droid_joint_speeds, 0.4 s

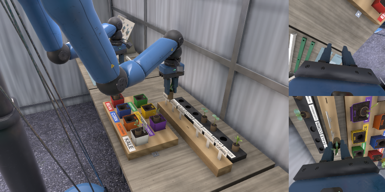R joints -15 15 92 0 -107 -66, 513 -103 1003, 1 0 -100, -99 17 -1, 24. L joints 10 5 105 0 -110 90, 454 282 1001, 0 0 -100, -98 -17 0, 35. Torso joints 845. Base. Camera -31 -737 1457, 47 73 -50, 84 -55 -1

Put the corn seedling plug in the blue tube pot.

[-0.43, -0.41, 0.53, 0.00, -0.12, 0.43, 0.77, 0.00, 0.00, 0.00, 0.00, 0.00, 0.00, 0.62, 0.000, 0.000, 0.000, 0.000]
